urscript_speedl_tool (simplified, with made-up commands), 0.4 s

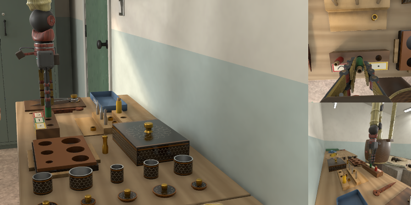R -370 340 1355, 0 100 0, 33 0 -94, 19. Camera 449, 0 25 97, 100 -1 0

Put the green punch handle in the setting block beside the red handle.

speedl(in_tool([0.001, 0.000, 0.045, 0.00, 0.00, 0.00]), a=5)
rq_move(252)
